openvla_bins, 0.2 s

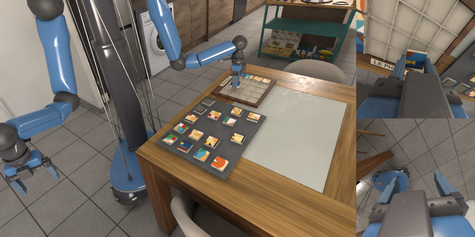R -474 219 731, 8 77 64, -87 37 -33, 94. L 323 -203 1196, 8 77 63, -37 61 -70, 49. Base. Camera 1452, -8 -77 -64

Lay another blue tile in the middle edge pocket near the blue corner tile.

128 128 128 128 128 128 255 130 111 156 131 153 149 97 128 128 128
